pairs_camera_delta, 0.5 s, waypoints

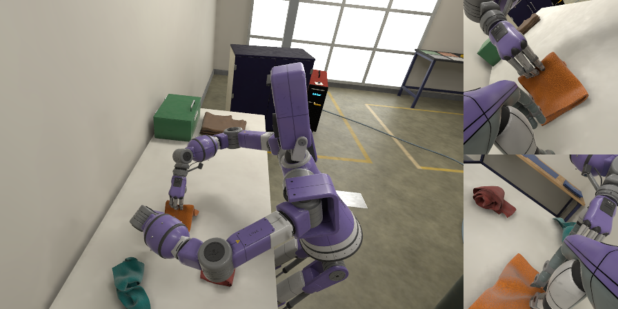R -226 229 1276, -9 85 51, -10 50 -86, 2, tips 14 32 125, 22 49 125, 3 49 126, -13 47 121. L -288 309 1140, -16 81 57, -11 56 -82, 40, tips 15 -19 124, 21 -74 125, 4 -75 125, -12 -75 122. Base. Camera 991, 9 -83 -54

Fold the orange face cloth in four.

R: position x=+4 y=-45 z=-21 rotation rx=-0.1 ry=+1.9 rz=+1.3 grip=-2 thumb thumb_x=+6 thumb_y=+41 thumb_z=-19 index index_x=-3 index_y=-22 index_z=-11 middle middle_x=+3 middle_y=-13 middle_z=-7 ring ring_x=+0 ring_y=+1 ring_z=+0 | L: position x=+0 y=+0 z=+0 grip=-1 thumb thumb_x=+0 thumb_y=+0 thumb_z=+0 index index_x=+1 index_y=+0 index_z=+0 middle middle_x=+0 middle_y=+0 middle_z=+0 ring ring_x=-1 ring_y=+0 ring_z=+0 | base forward=+0 left=+0 turn_left=+0.0
